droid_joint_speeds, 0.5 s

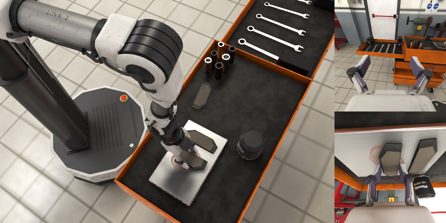R joints 94 35 104 10 32 1, 429 -491 833, 27 -25 -93, 71 71 1, 45. L joints 89 43 107 98 -89 -19, 463 328 997, 78 -63 -7, -63 -78 -2, 96. Torso joints 845. Camera 384 -814 1774, 1 47 -88, 97 -21 -10

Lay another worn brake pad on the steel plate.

[-0.03, -0.01, -0.02, 0.00, 0.00, 0.00, 0.63, 0.00, 0.00, 0.00, 0.00, 0.00, 0.00, 0.00, 0.000]
